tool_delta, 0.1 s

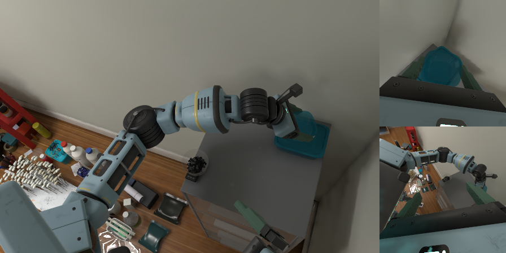R -26 418 58, -35 67 65, 67 -30 67, 110. L 218 762 427, 71 70 8, 13 -1 -99, 84. Camera 1767, -13 85 50, 99 15 0

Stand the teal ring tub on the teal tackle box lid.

R501500500 L499500516500500500496
